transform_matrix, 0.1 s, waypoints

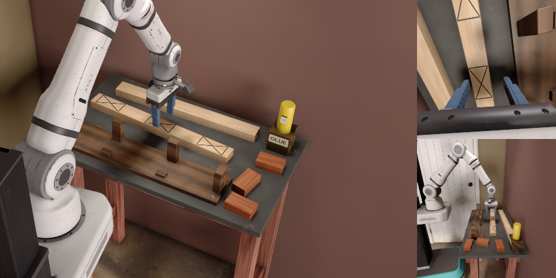R 551 -121 78, -1 0 -100, -95 30 1, 62. Camera -791 -527 1259, 73 14 -67, 25 -96 7
matrix: -0.300 -0.954 -0.007 0.551 -0.954 0.300 0.000 -0.121 0.003 0.007 -1.000 0.078; gripper: 0.062

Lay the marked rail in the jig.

matrix: -0.241 -0.970 -0.001 0.570 -0.970 0.241 -0.006 -0.104 0.006 -0.001 -1.000 0.059; gripper: 0.063
